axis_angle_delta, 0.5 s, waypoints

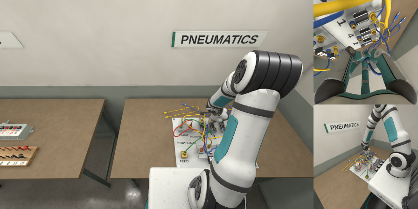R 510 -252 188, 19 -53 -82, 28 -77 57, 7, tips 0 -7 141, 9 -2 145, 10 8 145, -10 11 144, -10 -2 145. Base. Camera 18 186 933, 64 0 -77, 0 -100 0

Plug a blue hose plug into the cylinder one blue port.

position: -0.5 0.7 -7.2; rotation: -0.94 -0.20 0.28 0.4; gripper: 3.5; thumb: 0.0 2.3 -1.9; index: -4.4 1.4 -5.4; middle: -3.1 -3.4 -5.2; ring: 3.0 -3.0 -4.2; little: 4.4 1.3 -5.1
base: 0.0 0.0 0.0
